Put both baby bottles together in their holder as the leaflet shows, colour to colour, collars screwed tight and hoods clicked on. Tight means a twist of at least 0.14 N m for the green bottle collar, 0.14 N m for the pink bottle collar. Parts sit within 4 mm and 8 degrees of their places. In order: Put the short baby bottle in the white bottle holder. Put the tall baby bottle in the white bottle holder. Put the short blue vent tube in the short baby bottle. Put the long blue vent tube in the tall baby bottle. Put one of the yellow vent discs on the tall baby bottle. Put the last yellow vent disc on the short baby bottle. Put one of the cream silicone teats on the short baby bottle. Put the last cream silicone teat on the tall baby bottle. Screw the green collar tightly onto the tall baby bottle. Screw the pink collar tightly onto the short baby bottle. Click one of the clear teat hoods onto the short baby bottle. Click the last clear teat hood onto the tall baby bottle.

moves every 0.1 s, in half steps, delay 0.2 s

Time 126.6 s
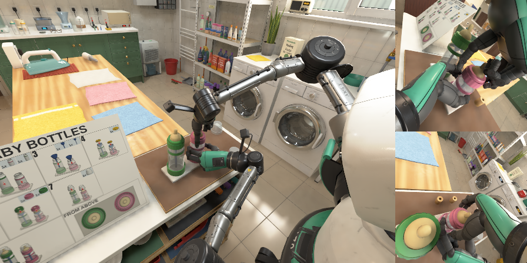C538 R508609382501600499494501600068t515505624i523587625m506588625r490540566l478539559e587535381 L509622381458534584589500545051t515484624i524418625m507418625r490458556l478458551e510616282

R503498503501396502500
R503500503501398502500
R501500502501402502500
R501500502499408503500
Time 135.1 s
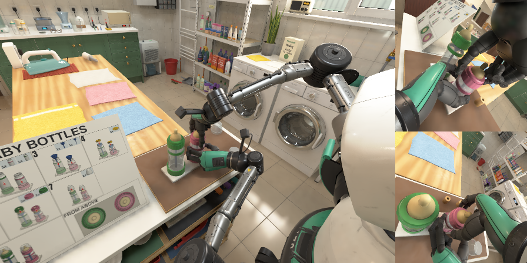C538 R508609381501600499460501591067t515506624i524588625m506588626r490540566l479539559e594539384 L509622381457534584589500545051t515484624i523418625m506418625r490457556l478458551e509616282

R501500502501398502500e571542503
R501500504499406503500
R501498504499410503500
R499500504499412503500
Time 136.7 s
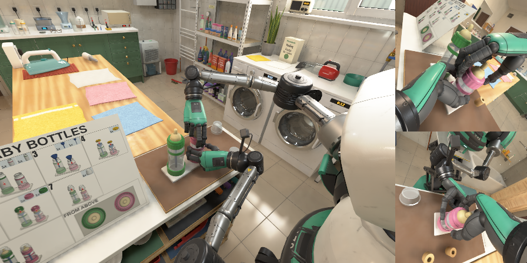C538 R508610382499600500527500404067t515506624i524588625m506588626r490540566l479539559e580561387 L509622381457534584589500545051t515484624i524418625m506418625r490457556l478458551e510616282

R500500500499486498500
hold
hold
Rt500503500i500497500m500497500
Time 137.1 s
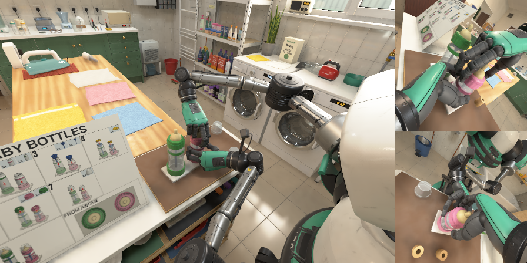C538 R508609382500600499550499413067t515506624i524588625m506588626r490540566l479539559e572561384 L509622381457534584589500545051t515484624i524418625m506418625r490457556l478458551e510617282

Rt500505500i500495500m500495500
Ri500495500m500495500
Rt500504500i500495500m500495500
Rt500504500i500495500m500495500
Rt500504500i500495500m500495500
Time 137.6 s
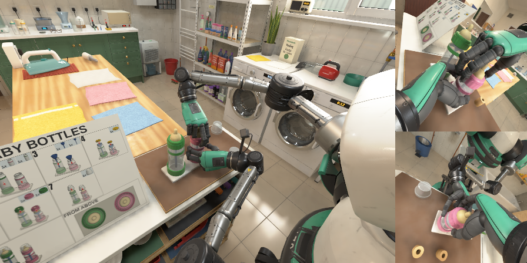C538 R508609382500600499550499413059t515510624i524583625m506584626r490540566l479539559e572561384 L509622381457534584589500545051t515484624i524418625m506418625r490457556l478458551e509617282

Rt500499500i500501500m500499500
Rt500508500i499496500m500496499r500500499
Rt501517498i499492499m500492498r500500497l500501498
Rt501524496i499488499m500489497l501500497 Lt502477495i499512499m500512497
R500498500500504500500m500489497r500500497l501500497
R502498499500524500500t502523495i499486498m500487497r500500497l501500497e519494506
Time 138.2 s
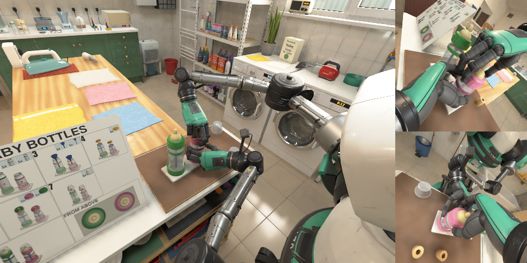C538 R508609382500600499550499413052t515513625i524581625m506580625r490540565l479539559e572561384 L509622381457534584589500545051t515484624i524418625m506418625r490457556l478458551e509617282

R502498499500550500500t502523496r500500497
R503498501500580500500r500500497l500500498
R501500502500602500500r500500497l500500498e591500524
R501498502498612501500
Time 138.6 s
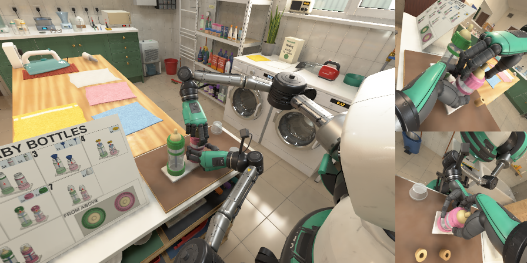C538 R508609382500600500534500406051t515514624i524580625m506580625r490540561l479539555e575560386 L509622381458534584589500545051t515484624i524418625m507418625r490457556l478458551e510616282

R501498502498612501500e612496513
R501498502499612503500r500501499l500501499
R503498501499612503500
R503496501499608503500e586490492
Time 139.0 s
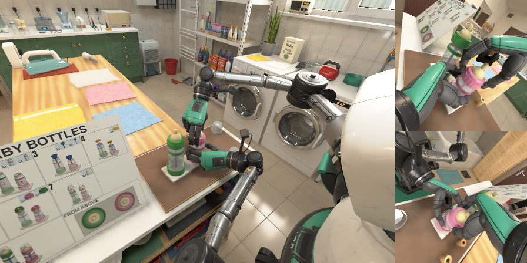C538 R508610382501600500460500409051t515514624i524580625m506579625r491539558l479539553e595560390 L509622381458534584589500545051t515484624i524418625m507418625r490457556l478458551e509617282

R500496500498602501500r499501499l500501499
R500496500501596502500
R499500498501592502500
R499498498501590502500t503524495r500502499l500501499
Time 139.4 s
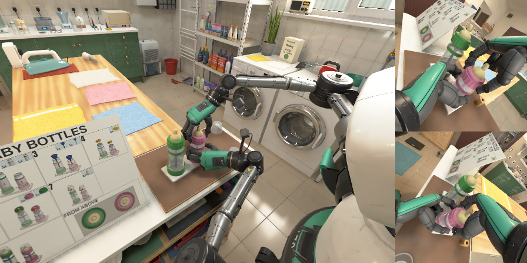C538 R508610382501600499407501463051t515514624i524580625m506579625r490541557l479540552e612558389 L509621381457534584589500545051t515484624i524418625m507418625r490457556l478458551e510615282

R499498498498590501500
R499496498500592500500
R497496499500584500500
R497496499500570500500
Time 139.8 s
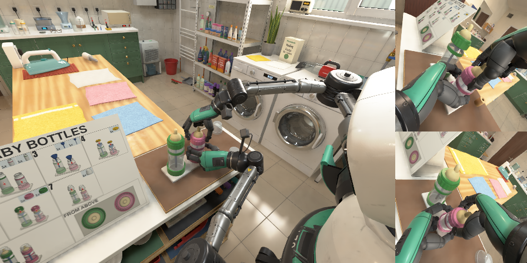C538 R508610382500600499404501528051t515514624i524580625m506579625r490542556l478542551e616557388 L509622381457534584589500545051t515484624i524418625m507418625r490457556l478458551e510616282

R498498501500544500500
Rt510525496i498489498
Rt513525496m498487497 Lt504478496i498512499m499514497
hold
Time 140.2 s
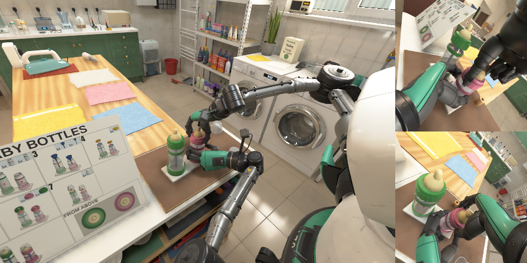C538 R508610382500600499428500569050t508514624i525578625m507580625r490543556l478542551e609554389 L509622381458534584590500544051t514484624i524418626m507417625r490457556l478458551e510616281

Rt515525496
R500496500500504500500
Rt509515498i498494499m499492498 Lt503487498i499507499m499509498
Rt498503500i500499500m500499500 Lt500498500i500501500m500501500
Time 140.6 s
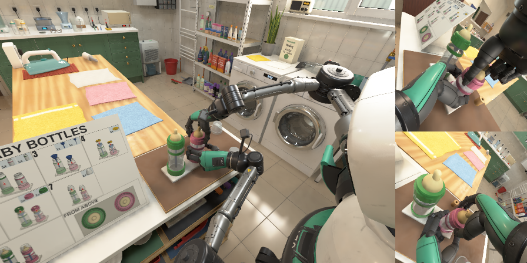C538 R508610382500600499428500570051t510513624i525578625m506580625r490543556l478542551e608554389 L509622381459534584590500544051t514484624i524418626m507417626r490457556l478458551e509616281

Rt495499500i500501500m500501500 Lt500501500i500499500m500499500
Rt496499500i500502500m500501500 Lt500501500i500498500m500498500
Rt498499500i500502500m500502500 Lt500501500i500497500m500498500
Rt499498500i500503500m500502500 Lt500501500i500497500m500497500
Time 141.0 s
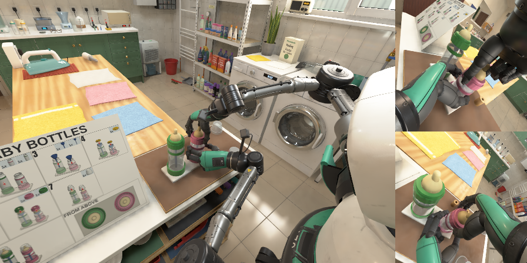C538 R508610382500600499429500571053t511512624i525579625m506581626r490543556l478542551e608554389 L509622381458534584590500544054t514486624i524417626m507416626r490457556l478458551e509616281

Rt502493500i500507500m500507500r500499502l500499502 Lt500510500i500493500m500493500r500501502l500501502
Rt504493500i499508500r500499504l500499503 Li500495500m499495500r500501504l500501503
Rt504496500r500497505l501498506 Lt501507501i500498500m499498500r501503505l501502506
Rt503499500r500499506l500499504 Lm499501500r500501506l501500504
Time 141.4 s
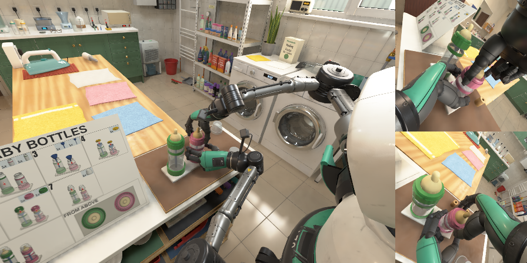C538 R508610382500600499430500571060t510509624i525583625m506584626r490542556l478542551e608554389 L509622381458534584589500545062t514489624i524413626m507412626r490458556l478459551e510616281

R502494499l500500502 L504498492l500500502
R502476499r500501503l500500502 L511498477t500499500r500499503l500500502
R508460512t501500500r500500502 L520500459r500500502
R522460541502500499500r500500502 L524500447r500500502
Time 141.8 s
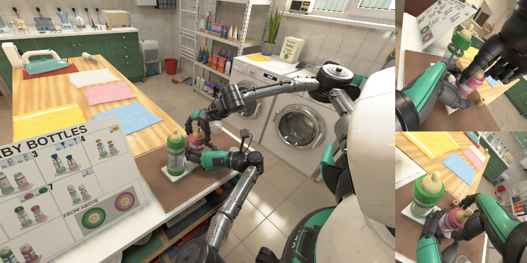C538 R508609382500600499430500571069t514505624i524589625m506589626r490540563l478540556e608554389 L509622381457534584589500545071t515496625i524410626m506410626r490460563l478460556e510616281

R535476566l501500501 L527498442l500500501e486524477
R543502585500498500500r500500501e556520491 L526498440500502500500e483526474
R545522590500498500500l500500501 L515498440500508500500l501500501e483534457
R543526591l500499501 L502492438500516500500e474532437
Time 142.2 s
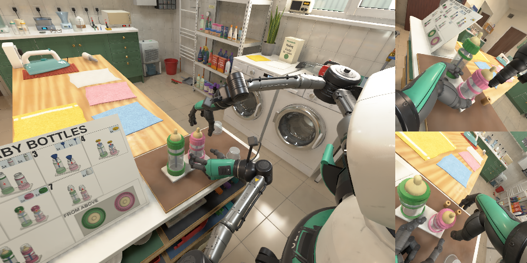C538 R512602390500600500430500571069t515505624i524589625m506589626r490541566l478540558e614555388 L514622370458534584589500545070t515495625i524410626m506410626r490459565l478460558e508620277

R545530588 L489490436501522502500e467534420
R547528588 L480488435501526502500l500501501e465534404
R547532588 L478490436501528502500e470534392
R545532588502498499500 L476488436501530502500e470524388
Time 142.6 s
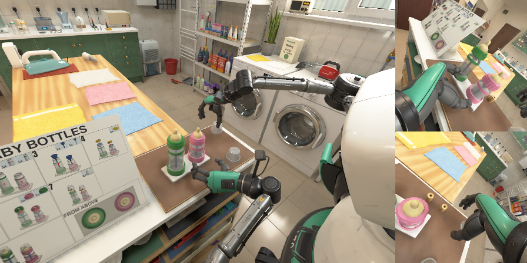C538 R521608409500600500429500570069t515505624i524589625m506589626r490541566l479539559e624560386 L516620358467534588594500535070t515495625i524410626m506410626r490459566l479460559e502627264

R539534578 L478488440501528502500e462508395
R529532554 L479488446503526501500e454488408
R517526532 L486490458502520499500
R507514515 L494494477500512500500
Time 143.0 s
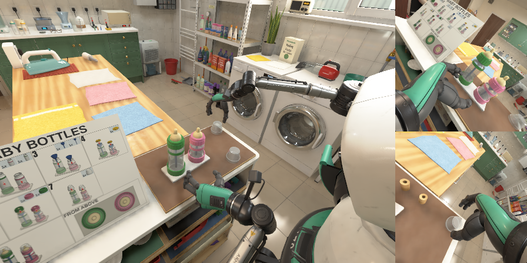C538 R530614426500600500428500569069t515505624i524589625m506589626r490540566l479539559e629564384 L512618344487535593599500514070t515495625i524410626m506410626r490459566l478461560e495632242

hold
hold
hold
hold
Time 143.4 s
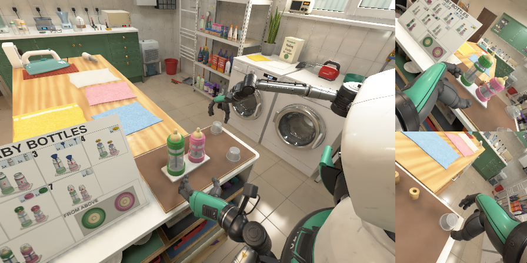C538 R532618431500600500428500570069t515505624i524589625m506589626r490540566l479539559e630564384 L510617339496534594600500504070t515495625i524410626m506410626r490459566l478461560e490629232

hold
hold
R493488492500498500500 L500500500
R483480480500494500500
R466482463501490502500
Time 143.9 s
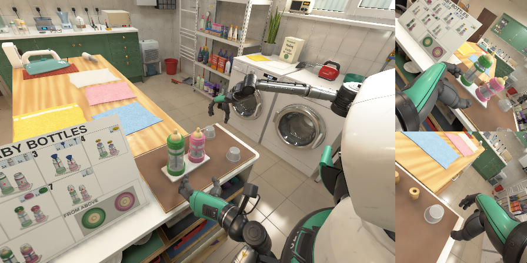C538 R532618431500600500428500570069t515505624i524589625m506589626r490540566l479539559e630564384 L510617339496534594600500505070t515495625i524410626m506410626r490459566l478461560e490629232

R455494450498490501500
R461510454498492501500
R475518470500494500500
R489514487 L500500500
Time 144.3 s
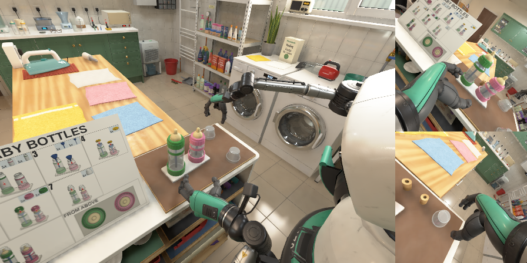C538 R526615424500600500424500565069t515505624i524589625m506589626r490540566l479539559e627563385 L510617339496534594600500505070t515495625i524410626m506410626r490459566l478461560e490629232

hold
hold
hold
hold
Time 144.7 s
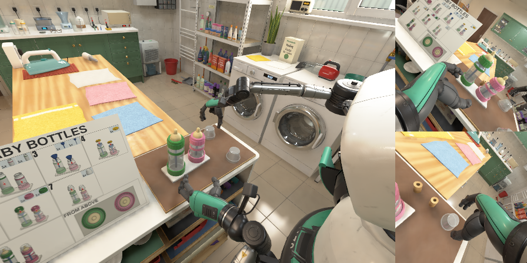C538 R523618420500600500423500563069t515505624i524589625m506589626r490540566l479539559e625563386 L510617339496534594600500505070t515495625i524410626m506410626r490459566l478461560e490629232

R500518500
R500538500
R500554500
R500558500
R500554500
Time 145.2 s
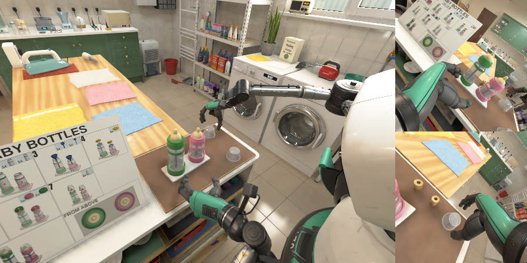C538 R523622420500600500423500563069t515505624i524589625m506589626r490540566l479539559e625564386 L510617339496534594600500505070t515495625i524410626m506410626r490459566l478461560e490629232

R499544498
R499526498
R500510500
hold
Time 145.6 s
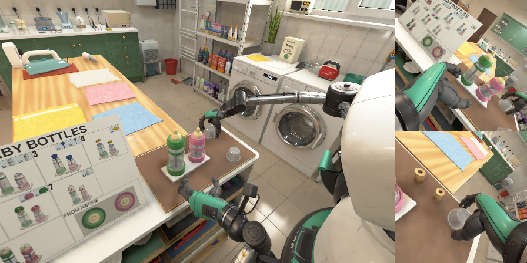C538 R523633420500600500423500563069t515505624i524589625m506589626r490540566l479539559e623566387 L510617339496534594600500505070t515495625i524410626m506410626r490459566l478461560e490629232

hold
Rt500503500i500497500m500497500
Rt500505500i500494500m500495500
Rt500505500
Rt500505500i500494500m500495499
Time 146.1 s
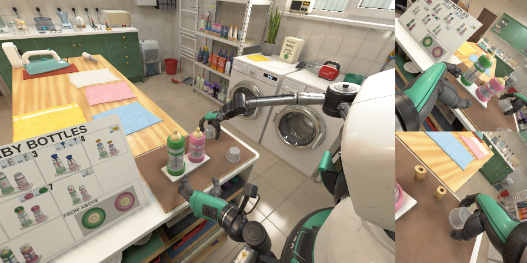C538 R523634420500600500423500563066t515506624i524587625m506587626r490540566l479539559e623566387 L510617339496534594600500505070t515495625i524410626m506410626r490459566l478461560e490629232

Rt500504500i500495500m500495499
Rt500504500i500495500m500495500
Rt500499500i499500500m500495500
Rt500501500i499500500m500500501
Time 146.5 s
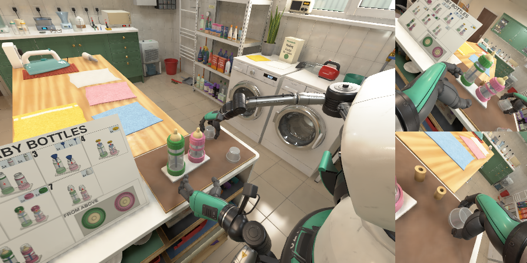C538 R523634420500600500423500563055t515511624i524580625m506581625r490540566l479539559e623566387 L510617339496534594600500505070t515495625i524410626m506410626r490459566l478461560e490629232

Rt501510499i499496499m500497499r500500499l500500499
Rt501520498i500491499m500493498r500500497l501500497
R500496500t501525496i499488499m500490497
R500476500r500500497l501501497e504490499
R500450500t502524496i499486498m500488497r500500497e508486497
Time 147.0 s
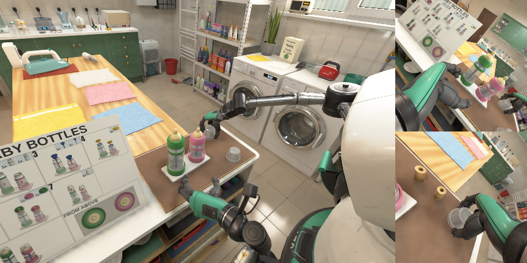C538 R523634420500600500423500563052t515512624i524579625m506579625r490540565l479539558e623566387 L510617339496534594600500505070t515495625i524410626m506410626r490459566l478461560e490629232

R501420497r500500497l500500498e511482496
R499400492r500500497l500500498
R492390477
R484396459r500501497l500501498
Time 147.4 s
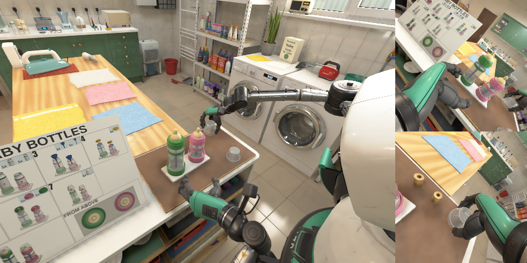C538 R523625420500600500423499563051t515513624i524579625m506579625r490540561l479540555e625564386 L510617339496535594600500505070t515495625i524410626m506410626r490459566l478461560e490629232

R474412435
R466426419
R463436409r499501498l500501499
R462440407498498501500e461460503
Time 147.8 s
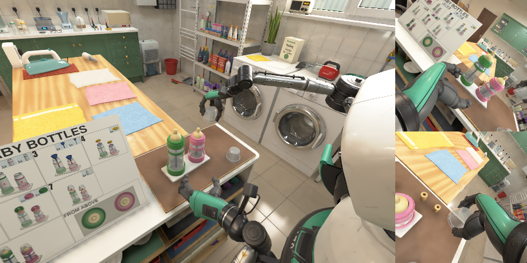C538 R520604412499600500423499563051t515513624i524579625m506579625r490541558l479540552e624560386 L510617339496534594600500505070t515495625i524410626m506410626r490459566l478461560e490629232

R462446405e458456501
R463458409e456458500
R472490431
R485520461
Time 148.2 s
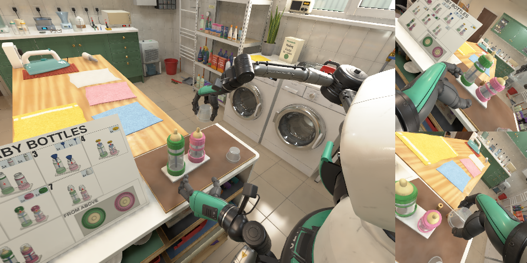C538 R512591393499600500422499563051t515513624i524579625m506579625r490542556l478541551e617552387 L510617339496534594600500505070t515495625i524410626m506410626r490459566l478461560e490629232

R494522483
R499510496
hold
hold
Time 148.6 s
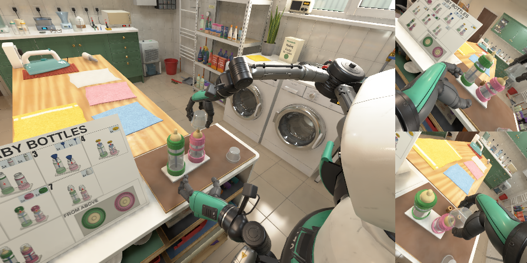C538 R508592383499600500422499563051t515513624i524579625m506579625r490542556l478541551e611549387 L510617339496534594600500505070t515495625i524410626m506410626r490459566l478461560e490629232

Rt503524496i498487498r500501499l500501499
hold
hold
R499514496
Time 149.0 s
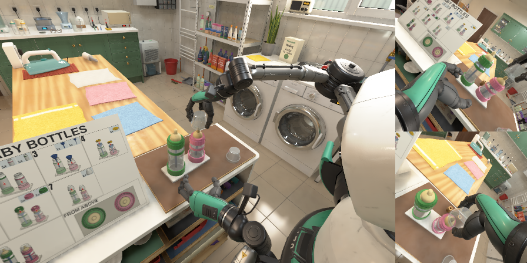C538 R508592383499600500422499563051t515513624i524579625m506579625r490542556l478542551e611549387 L510617339496534594600500505070t515495625i524410626m506410626r490459566l478461560e490629232

R496530495
R496542495
R497544499
R500538500
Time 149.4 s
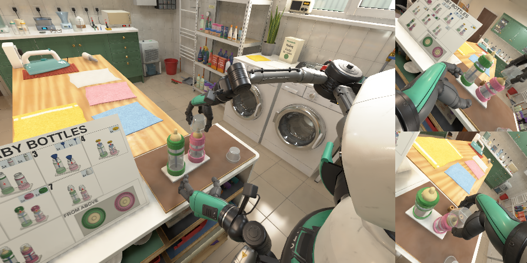C538 R508596382499600500422500563051t516513624i524579625m506578625r490543556l478542550e611550387 L510617339496534594600500505070t515495625i524410626m506410626r490459566l478461560e490629232

R502528499
R500520500
R500518500
R500516500
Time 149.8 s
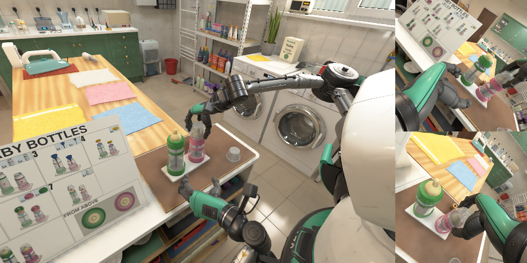C538 R508604382499600500422500563051t516513624i524579625m506578625r490543556l478542550e611553388 L510617339496534594600500505070t515495625i524410626m506410626r490459566l478461560e490629232

R500514500
R500512500
R500512500
hold
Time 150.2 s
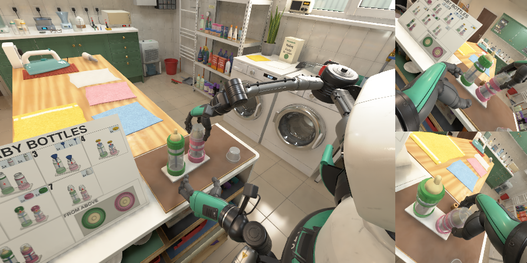C538 R507606382499600500422499563051t516513624i524578625m506578625r490543556l478542550e611554388 L511617339496534594600500505070t515495625i524410626m506410626r490459566l478461560e490629232

hold
R502506499
R500500500
R500494500
R500490500
R500490500
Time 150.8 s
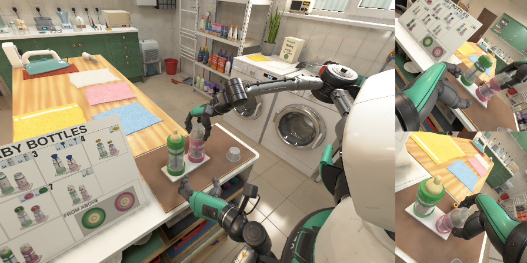C538 R507605382499600500422499563051t516512624i524578625m506578625r490543556l478542550e611554388 L510617339496534594600500505070t515495625i524410626m506410626r490459566l478461560e490629232

hold
hold
hold
R500504500e499492498
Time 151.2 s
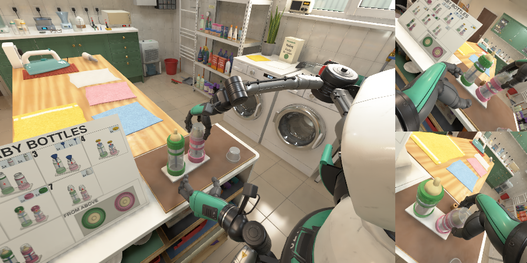C538 R507604382499600500422500563051t516512624i524578625m506578625r490543556l478542550e610553388 L510617339496534594600500505070t515495625i524410626m506410626r490459566l478461560e490629232

R500510500
R502508499
hold
hold
hold
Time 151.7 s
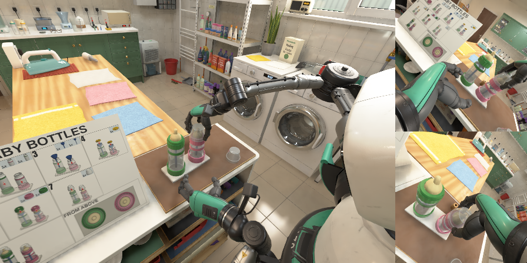C538 R508605382499600500422499563051t516512624i524578625m506578625r490543556l478542550e611552388 L510617339496534594600500505070t515495625i524410626m506410626r490459566l478461560e490629232

Rt500513498i499494499m500495499
R499502498t501500500i500500501m500499500
Rt500499500i500501500m500501500
Rt500499500i500501500m500501500
Rt500499500i500502500m500502500
Rt500498500i500503500m500503500
R500500500t500493500i500508500m500509500r500499504l501498503
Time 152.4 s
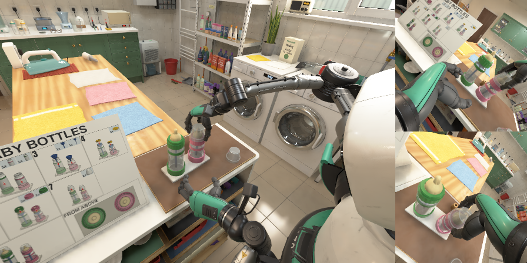C538 R507605382499600500422499563055t516510624i524580625m506580625r490543556l478542550e611553388 L510617339496534594600500505070t515495625i524410626m506410626r490459566l478461560e490629232

Rt500495500l500499503
Rm500505500r500498507l500499504
Rr500499504l500499502
R500486500r500500504l501498504
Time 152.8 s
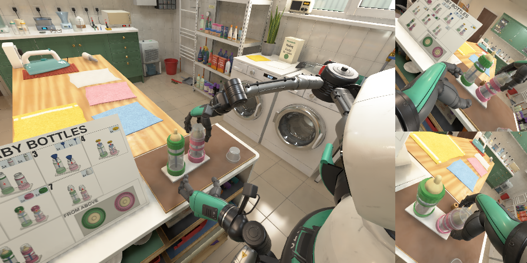C538 R507606382499600500422499563068t516505624i524587625m506588625r490542559l478541553e610553388 L510617339496534594600500505070t515495625i524410626m506410626r490459566l478461560e490629232

R502464499500496500500t499500500r500500502
R517440501500488500500r500500502l501499503
R541424503500478500500r500500502
R571434505502472499500r500500502l500500502
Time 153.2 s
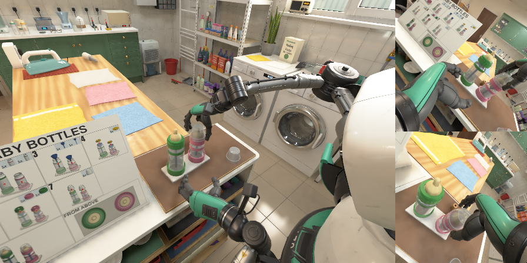C538 R508603382499600500422500562069t515505624i524589625m506589625r490541564l478539557e611552388 L510617339496534594600500505070t515495625i524410626m506410626r490459566l478461560e490629232

R597462507502470499500
R613488508500472500500
R617502509499474498500
R606526508499474498500
